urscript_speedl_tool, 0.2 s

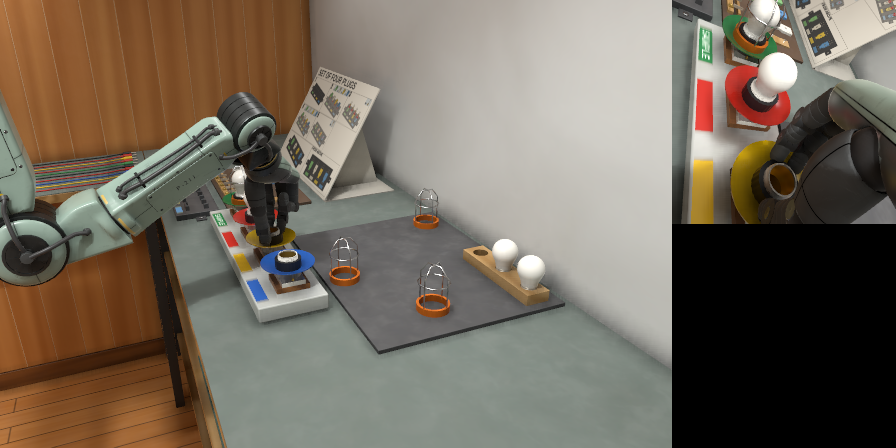R -132 424 970, 0 100 0, 20 0 98, 36, tips 19 29 148, 31 84 150, 8 84 149, -13 48 72. Base. Camera 512, -1 39 92, 100 3 0

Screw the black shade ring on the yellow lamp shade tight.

speedl(in_tool([0.005, -0.001, 0.002, 0.01, 0.01, 1.27]), a=5)
rq_move(208)
set_thumb([0.000, 0.000, 0.000])
set_index([0.000, 0.000, 0.000])
set_middle([0.000, 0.000, 0.000])
set_ring([0.000, 0.003, -0.009])
set_base([0.000, 0.000, 0.00])
